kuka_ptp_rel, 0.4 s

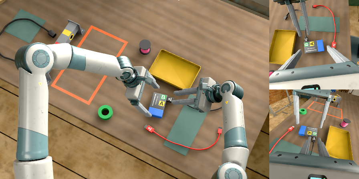R joints 81 1 -86 37 -49 77 -86, 715 134 49, -29 70 -66, 92 39 0, 30. L joints -57 143 33 103 132 -30 142, 646 207 53, 16 -40 -90, -93 -38 0, 116. Torso joints 654. Camera 84 -197 1734, 30 27 -92, 61 -79 -3

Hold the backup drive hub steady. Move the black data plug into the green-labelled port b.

R: PTP_REL {A1 4.21, A2 4.06, A3 -1.86, A4 4.27, A5 3.64, A6 1.46, A7 2.02}
L: PTP_REL {A1 5.57, A2 -3.28, A3 0.63, A4 0.61, A5 1.61, A6 -6.32, A7 -1.17}
SET_torso({t1 -1.2})
